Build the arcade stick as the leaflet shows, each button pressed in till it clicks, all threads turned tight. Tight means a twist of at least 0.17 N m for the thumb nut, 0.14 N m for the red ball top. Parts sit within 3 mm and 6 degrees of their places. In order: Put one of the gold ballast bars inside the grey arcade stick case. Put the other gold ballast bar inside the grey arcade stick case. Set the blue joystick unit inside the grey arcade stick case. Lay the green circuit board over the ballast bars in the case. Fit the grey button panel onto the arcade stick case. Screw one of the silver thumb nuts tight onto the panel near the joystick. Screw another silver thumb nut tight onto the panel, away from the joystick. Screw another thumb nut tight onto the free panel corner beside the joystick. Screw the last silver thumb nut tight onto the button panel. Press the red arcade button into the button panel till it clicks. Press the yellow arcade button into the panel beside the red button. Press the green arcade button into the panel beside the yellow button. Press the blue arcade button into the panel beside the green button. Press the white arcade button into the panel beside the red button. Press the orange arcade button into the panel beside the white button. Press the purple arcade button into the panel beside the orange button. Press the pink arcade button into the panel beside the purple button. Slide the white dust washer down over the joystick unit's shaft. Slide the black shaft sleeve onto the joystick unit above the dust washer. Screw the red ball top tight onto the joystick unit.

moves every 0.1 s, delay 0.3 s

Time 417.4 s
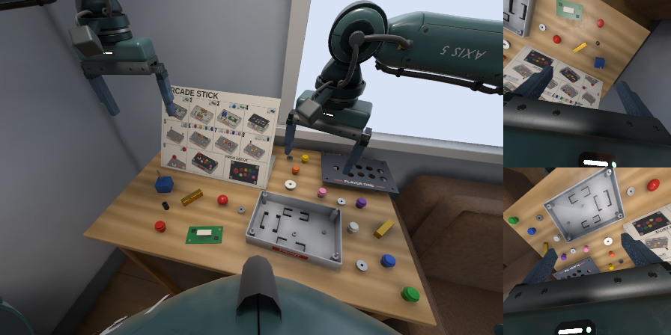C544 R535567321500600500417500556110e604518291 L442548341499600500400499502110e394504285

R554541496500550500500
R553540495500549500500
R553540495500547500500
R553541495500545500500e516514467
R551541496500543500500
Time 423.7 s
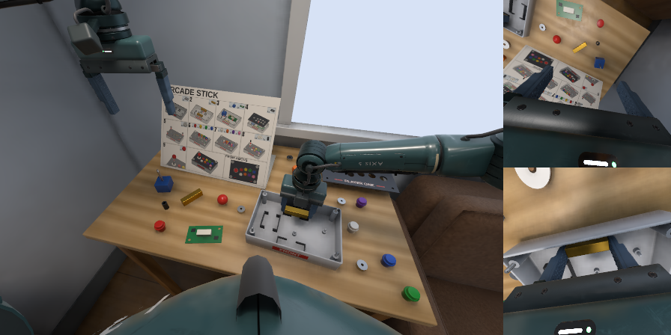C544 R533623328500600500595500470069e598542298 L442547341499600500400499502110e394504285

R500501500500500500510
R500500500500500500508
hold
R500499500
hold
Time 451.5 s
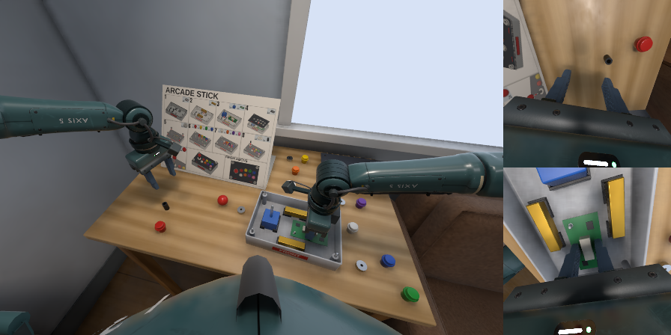C544 R540624313500600500530500595026e608543291 L432608347499600499448499415054e391525291

R526475521500488500500
R537479531500486500511
R544486538500483500500
R546492542500480500500
R544501544500477500500
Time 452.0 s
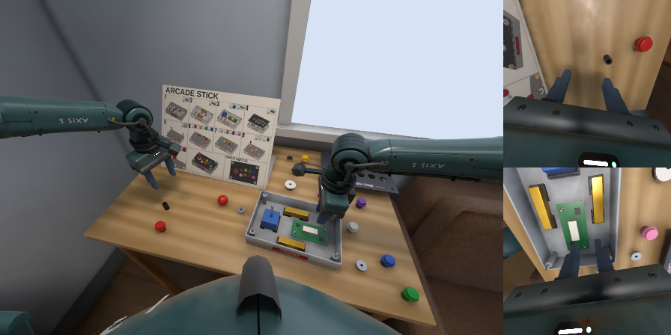C544 R547610319500600500517500599026e612537287 L432608347499600499448499415054e391525292

R542507546500474499500e496500504
R540512547500473499500
R539513548501474500500
R538513548501477500500
R538512548501481500500
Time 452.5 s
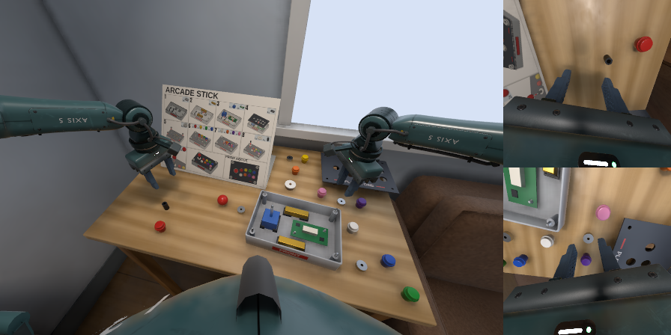C544 R570609342500600499478501597037e616536283 L432607347499600499448499415054e391524291

R532511542501486499500
R526511534501489499500
R517511523501490499500
R510511514500492500500
R504508506500495500500
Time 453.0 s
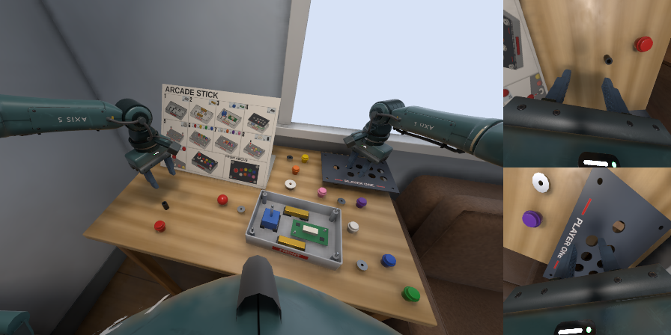C544 R587614363499600499449500586037e606541293 L432607347499600499448499415054e391524291

hold
hold
hold
hold
R500500501
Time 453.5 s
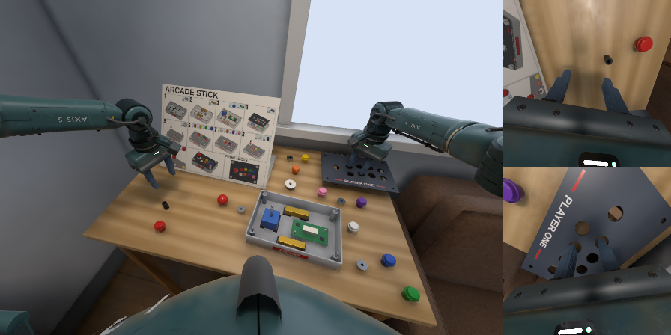C544 R592618370499600499439500579037e599545297 L432607347499600499448499415054e391524291

R500500502501500499500
R499503501
R500505500
R500506500
R500505500
R499505500
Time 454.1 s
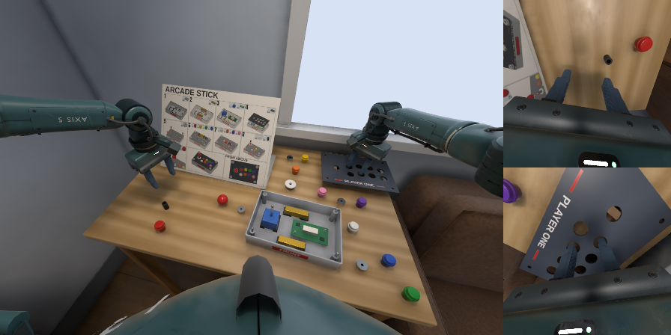C544 R592619371500600500439500579037e599545297 L432607347499600499448499415054e391524291

R500505500
hold
hold
hold
R500501500500500500490
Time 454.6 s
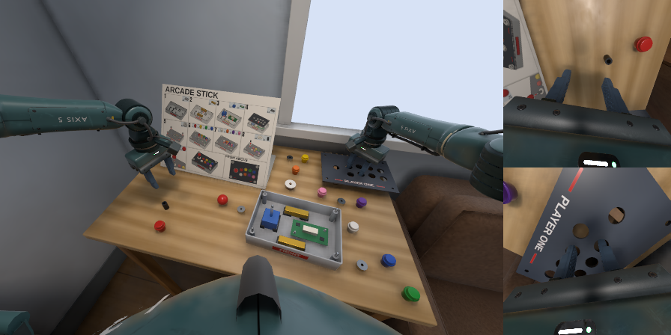C544 R592621371500600500439500579037e598547298 L432607347499600499448499415054e391524291

hold
R500501500
hold
hold
R500501500500500500505
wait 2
R500492500
R499482499
R493477495500502500500
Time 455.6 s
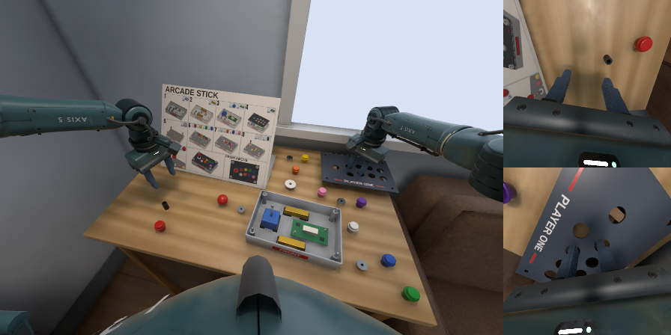C544 R592622371500600500439500579032e598547298 L432607347499600499448499415054e391524291

R483479488500503500500
R471480478500505500500
R461478471500506500500
R454477466500505500500
R453479464499504501500e511483490
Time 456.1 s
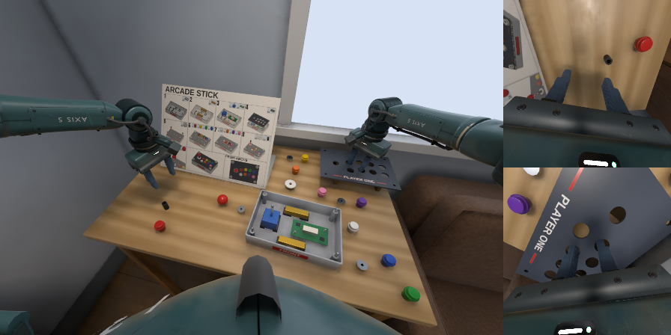C544 R587613367501600501442500581032e602542296 L432607347499600499448499415054e391524291

R453480462
R453481460499499501500
R454485459499497500500
R453487459499496500500
R452491459
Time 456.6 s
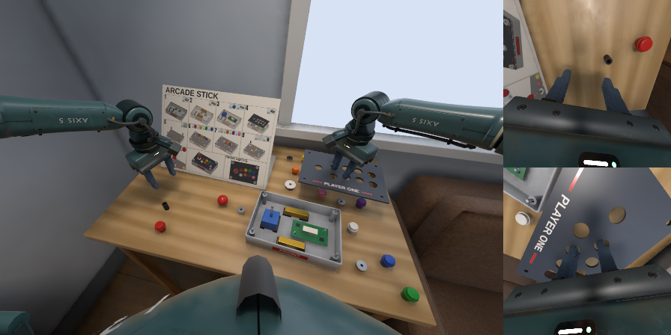C544 R565603349501600500448500585032e609535290 L432608347499600499448499415054e391525291

R452494459
R454498460e485494512
R458502463500501500500
R467507470500502500500
R476513478
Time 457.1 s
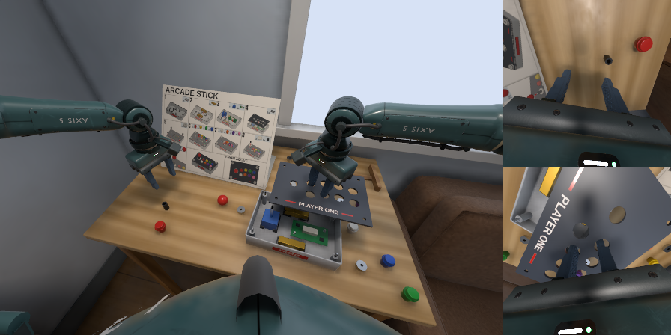C544 R541599327501600500444500583032e607531291 L432608347499600499448499415054e391525292

R487520489
R495525496
R500524500
R501517501
R500508501
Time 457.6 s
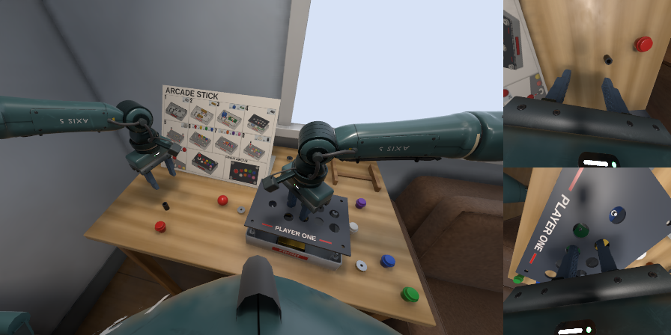C544 R528605316501600500446500584032e600533297 L432608347499600499448499415054e391525292

hold
R500500500
hold
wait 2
R500501500500501500500
R500503500
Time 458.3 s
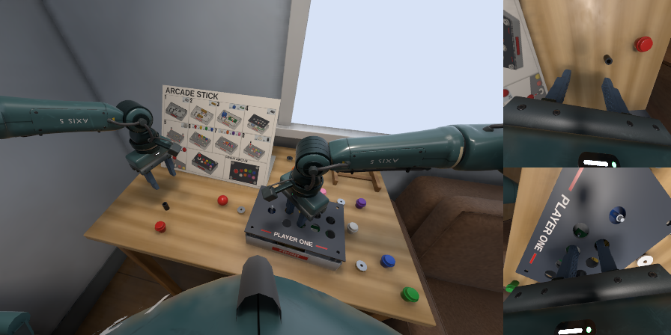C544 R528612316501600500446500584032e599537298 L432608347499600499448499415054e391525292

R500505500
R500505500
R500505500
R500505500
R500506500
R500506500
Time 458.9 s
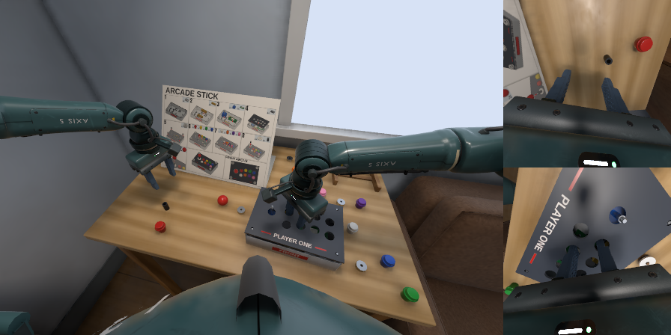C544 R528614316501600500446500584032e599538298 L432608347499600499448499415054e391525291

R500505500
hold
hold
R500502499499500500510
R500502499499500500505
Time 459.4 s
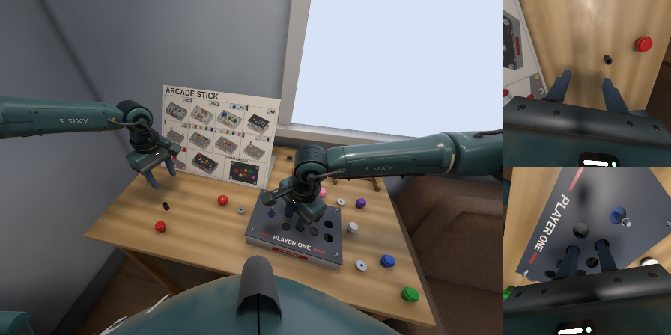C544 R528617316500600500446500584032e598539298 L432608347499600499448499415054e391525292

hold
R500501500500500500500
hold
R500501500
hold
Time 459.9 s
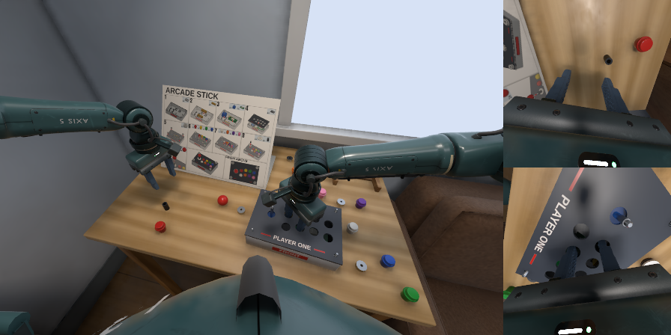C544 R528617316500600500446500584037e598540298 L432608347499600499448499415054e391525292

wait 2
R500488500
R501477502500499500500
R502475509503494500500
R506483519505489500500e504487497
R510487535506485499500e503489498
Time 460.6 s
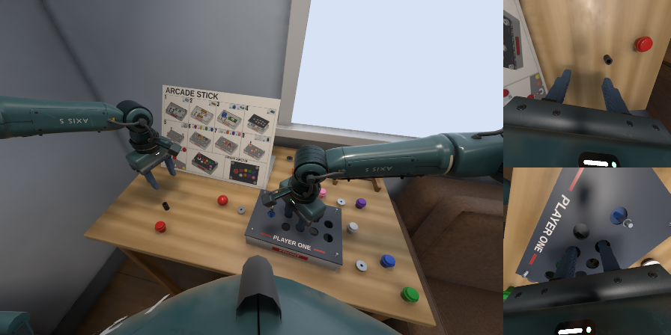C544 R528616316501600500446501584037e598539298 L432608347499600499448499415054e391525291

R514488549507483499503e501493499
R514493558508480498500e496495502
R513499560509477497500
R510506562509474496500
R507511561509473495500
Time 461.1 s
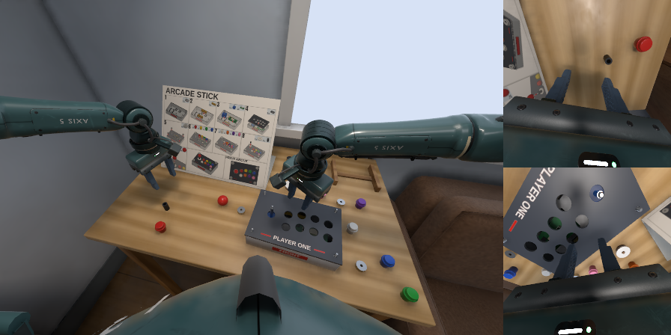C544 R531607326500600507433495574038e600534297 L432608347499600499448499415054e391525292

R505515560509474494500
R504516560509476494500
R503515561509480494500
R501513560509484495500
R500512552508487495500
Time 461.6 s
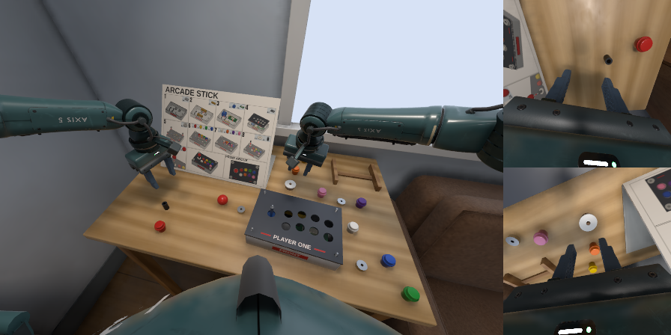C544 R536609361500597523406492534040e593536301 L432607347499600499448499415054e391524291

R500512541507489496500
R499512528507491497500
R499511516505493497500
R499507507503496498500
hold
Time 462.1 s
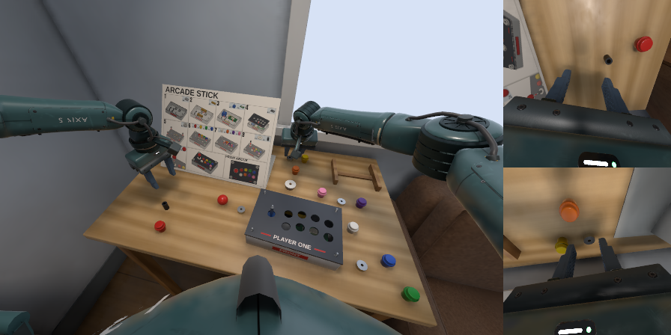C544 R537615387500594535400498507040e576545307 L432608347499600499448499415054e391524291

hold
hold
R500508501
R500516501
R499519500
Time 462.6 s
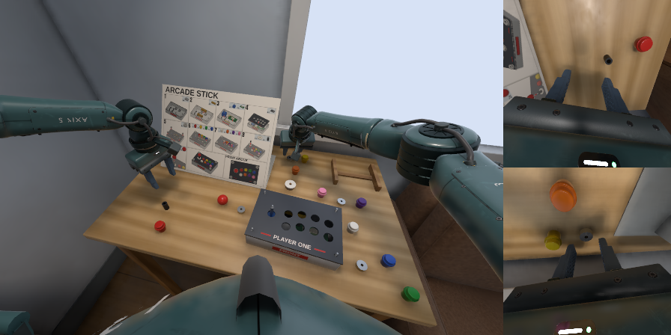C544 R537619393500591540400500499040e573547308 L432608347499600499448499415054e391524291

R500515500500500500471
R500509500
R500505500
hold
hold
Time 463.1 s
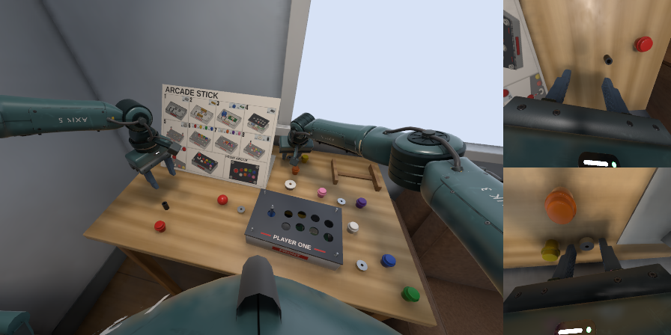C544 R537625393500591540400500499039e571551307 L432608347499600499448499415054e391525291

hold
hold
R500494500
R500488498
R500479493500500501500
R499475484
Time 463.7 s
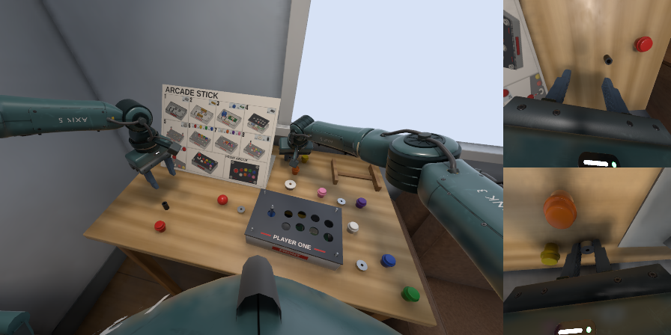C544 R537626393500591540400500499022e570552307 L432608347499600499448499415054e391525291

R498475469500500502500
R497479454499501504500
R494483445499501504500e542476485
R488485442499499503500
R478489443499494502500
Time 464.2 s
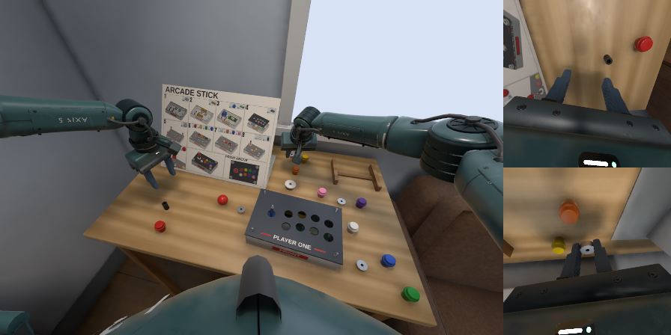C544 R536615384498591541400498499022e581544306 L432608347499600499448499415054e391525291

R470491447499490500500
R463493451499486498500
R458493456500484497500
R459495463501484497500
R465498470501485497500
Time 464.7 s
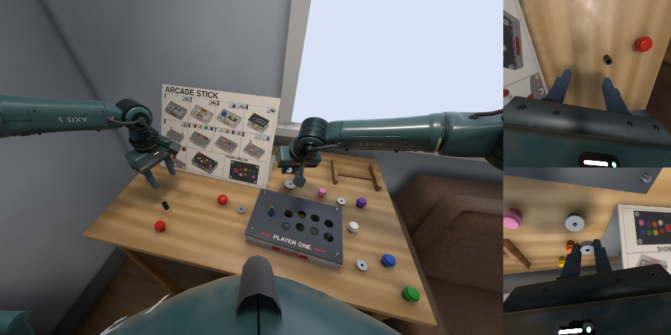C544 R527608355491592539401495490022e595535300 L432607347499600499448499415054e391524291

R477504480501489498500
R486508489501493499500
R494507495500497499500
hold
hold
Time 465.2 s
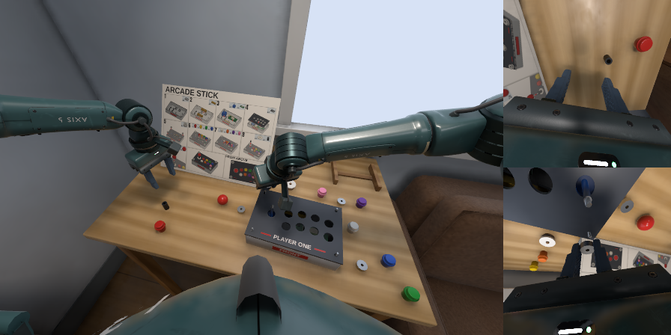C544 R511607340487591538405500468022e589533303 L432607347499600499448499415054e391524291

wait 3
R500501501
hold
R500502501
R500502500
R500503500
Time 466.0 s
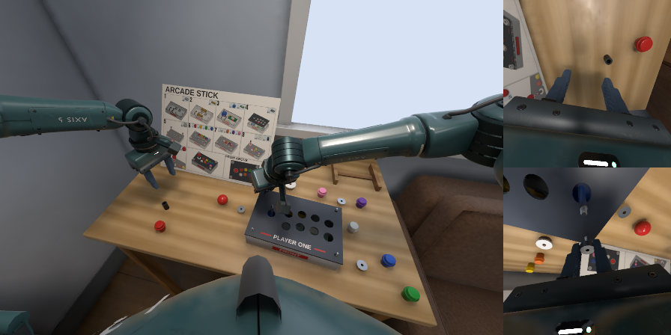C544 R509609339486592538406501465022e587534304 L432607347499600499448499415054e391524291

R500503500
R500503500
R500504500
R500505500
R500504500
